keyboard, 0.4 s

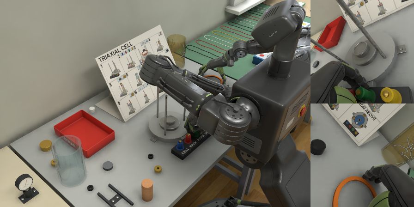R 296 955 1417, -2 100 1, -92 -2 38, 96, tips 15 -15 120, 21 104 123, 4 110 122, -13 112 119, -27 107 100. L 174 923 999, 0 100 0, 98 0 -21, 14, tips 15 -34 124, 24 -64 125, 6 -62 125, -10 -43 56, -22 -42 51. Base. Camera 965, 0 62 79, 100 -1 0

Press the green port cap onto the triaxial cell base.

R> thumb 1 -11 -2 index 0 7 -2 middle 0 4 0 L> r1 x13 thumb 0 3 1 index 0 -1 1 middle 0 -1 1
